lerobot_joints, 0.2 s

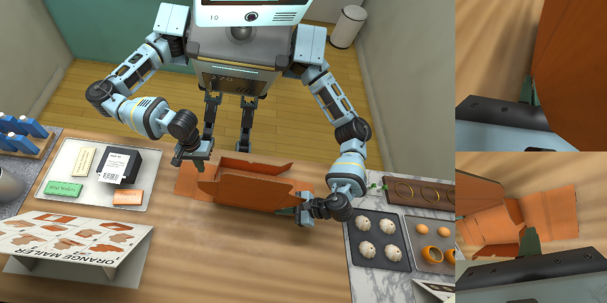R joints 108 34 -75 112 -102 83 -100, 499 -71 107, 19 28 -94, -5 -95 -30, 0. L joints 91 44 -60 71 -66 79 -74, 591 225 45, -5 -74 -67, -100 3 3, 2. Torso joints 379. Base. Camera 874 2 898, -50 1 -86, -12 99 8
{"right_j1.pos": 108.1, "right_j2.pos": 34.0, "right_j3.pos": -74.5, "right_j4.pos": 111.7, "right_j5.pos": -101.7, "right_j6.pos": 83.1, "right_j7.pos": -99.9, "right_grip.pos": 0, "left_j1.pos": 91.3, "left_j2.pos": 44.1, "left_j3.pos": -60.2, "left_j4.pos": 70.9, "left_j5.pos": -65.5, "left_j6.pos": 78.6, "left_j7.pos": -73.9, "left_grip.pos": 2, "t1.pos": 379.1, "forward.pos": 0.0, "left.pos": 0.0, "turn_left.pos": 0.0}

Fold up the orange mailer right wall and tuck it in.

{"right_j1.pos": 103.1, "right_j2.pos": 44.5, "right_j3.pos": -71.4, "right_j4.pos": 114.1, "right_j5.pos": -99.1, "right_j6.pos": 76.9, "right_j7.pos": -107.8, "right_grip.pos": 0, "left_j1.pos": 89.9, "left_j2.pos": 44.0, "left_j3.pos": -58.6, "left_j4.pos": 69.2, "left_j5.pos": -62.8, "left_j6.pos": 78.8, "left_j7.pos": -76.0, "left_grip.pos": 0, "t1.pos": 379.1, "forward.pos": 0.0, "left.pos": 0.2, "turn_left.pos": 0.0}
